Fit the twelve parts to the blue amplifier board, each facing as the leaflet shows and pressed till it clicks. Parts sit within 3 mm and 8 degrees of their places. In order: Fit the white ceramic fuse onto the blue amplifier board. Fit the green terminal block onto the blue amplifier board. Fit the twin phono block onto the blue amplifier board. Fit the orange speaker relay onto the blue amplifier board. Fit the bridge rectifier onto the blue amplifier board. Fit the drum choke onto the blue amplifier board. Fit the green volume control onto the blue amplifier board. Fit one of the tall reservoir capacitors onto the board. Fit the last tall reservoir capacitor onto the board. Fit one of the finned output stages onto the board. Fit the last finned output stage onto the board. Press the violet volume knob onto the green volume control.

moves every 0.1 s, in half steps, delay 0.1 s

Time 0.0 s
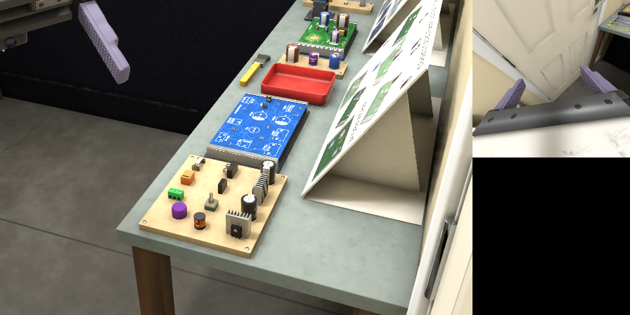C535 R465556351552552432419504441110e403578458

hold
B504497500
B513489500
B525479500
B534471500
B537469500
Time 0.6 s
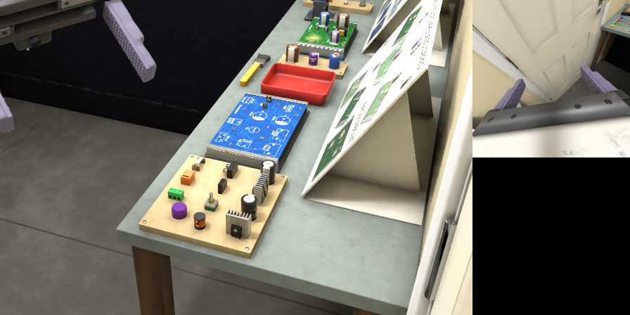C535 R473556351553551432419504441110e409578458

B531474500
B520483500
hold
hold
hold
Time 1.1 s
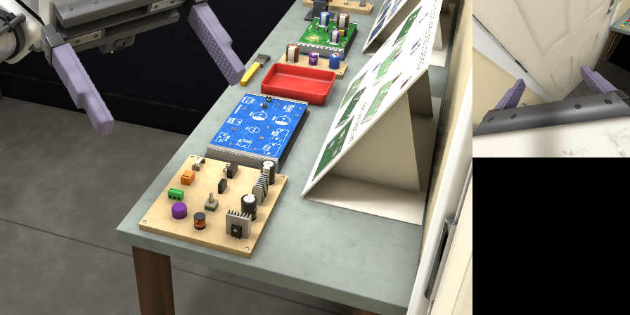C535 R489556351552552432419504441110e426578458

hold
hold
hold
hold
R502500514502492502460
